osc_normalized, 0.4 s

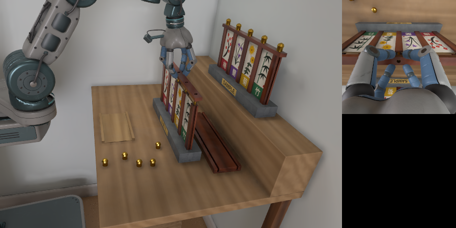R 625 -60 253, 17 -2 -98, 75 65 12, 33, tips 0 -25 156, 25 0 157, 0 27 156, -27 0 157. Base. Camera 250 -878 595, 35 79 -50, 93 -36 9

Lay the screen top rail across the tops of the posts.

[0.004, -0.002, -0.043, 0.008, 0.078, 0.001, 0.77, 0.000, 0.000, 0.000, 0.000, 0.000, 0.006, 0.000, 0.000, 0.006, 0.000, 0.000, 0.000, 0.000, 0.000, 0.000]
